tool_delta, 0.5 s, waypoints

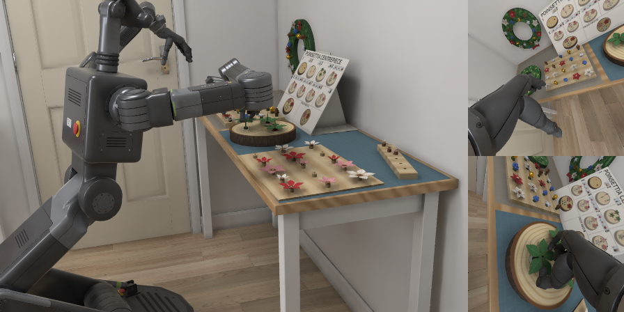R 31 434 1762, 9 99 -6, 44 1 90, 25, tips 16 19 107, 17 75 108, 6 44 66, -10 41 60, -21 40 54. L -243 237 2045, 0 100 0, -85 0 -52, 96, tips 15 12 123, 21 -106 124, 4 -106 125, -13 -107 122, -28 -104 102. Base. Camera 501, -2 30 95, 100 5 0

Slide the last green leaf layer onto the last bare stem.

R502500520500500500497t500501501i500499501m500500502r499500501l500500501 L500500500 B500500500
